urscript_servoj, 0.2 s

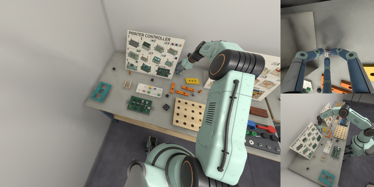R joints 1 54 62 20 56 109, 647 57 31, 5 27 -96, -51 -82 -26, 24, tips 0 -20 147, 17 10 146, -18 10 147. Torso joints 288. Base. Camera 32 228 669, 44 13 -89, 28 -96 0
servoj([0.0185, 0.9479, 1.0840, 0.3427, 0.9694, 1.8974])
rq_move(212)
set_thumb([0.000, -0.020, 0.147])
set_index([0.017, 0.010, 0.146])
set_middle([-0.018, 0.010, 0.147])
set_torso([0.288])
set_base([0.000, 0.000, 0.0000])

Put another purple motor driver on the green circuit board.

servoj([0.0169, 0.9556, 1.0905, 0.3512, 0.9491, 1.8915])
rq_move(211)
set_middle([-0.018, 0.011, 0.147])
